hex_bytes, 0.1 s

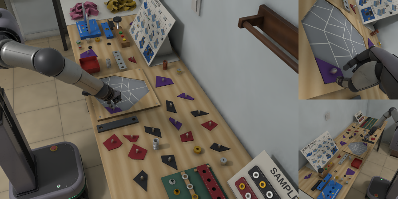R -176 955 989, 0 100 1, 43 -1 90, 9, tips 13 24 104, 13 54 105, 5 37 62, -9 34 55. Base. Camera 1002, -1 68 73, 100 1 0

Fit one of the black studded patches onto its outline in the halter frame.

6EE7497EA7F87FE92DE27800800800800800800800800800800800800800800800
